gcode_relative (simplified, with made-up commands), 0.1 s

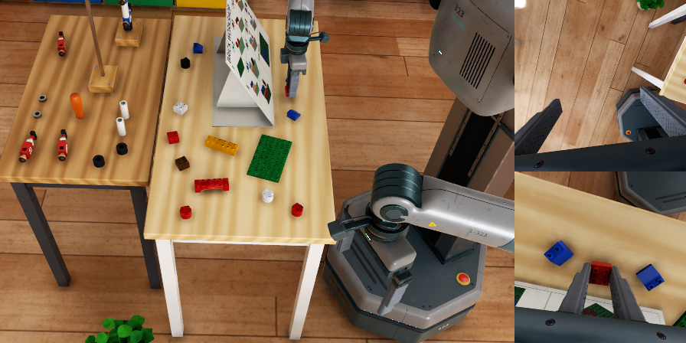R 313 -432 32, 0 0 -100, 34 94 0, 30. L 635 369 403, 0 0 -100, 0 -100 0, 128. Base. Camera 1077 725 1365, -31 -53 -79, -89 44 5

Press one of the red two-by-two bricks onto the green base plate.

T1 G91 G1 X9.0 Y10.1 Z6.9 A0.0 B0.1 C-4.6 S0.0
T2 G91 G1 X-0.4 Y0.0 Z0.3
